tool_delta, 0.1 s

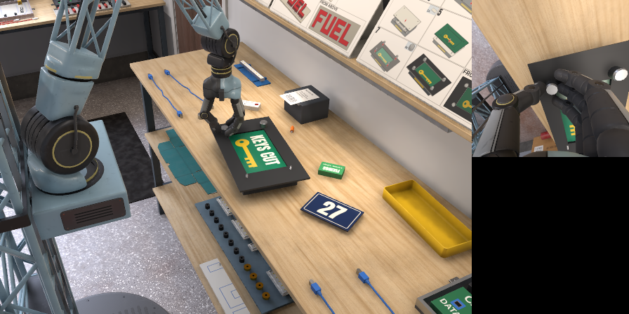R -52 791 1301, 0 100 0, 100 0 0, 20, tips 0 -20 176, 30 16 176, 0 23 179, -30 14 176. Camera 869, -1 57 82, 100 2 0

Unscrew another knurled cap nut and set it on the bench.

R499500499500501452485t500506498i500502501m500491498r500501501
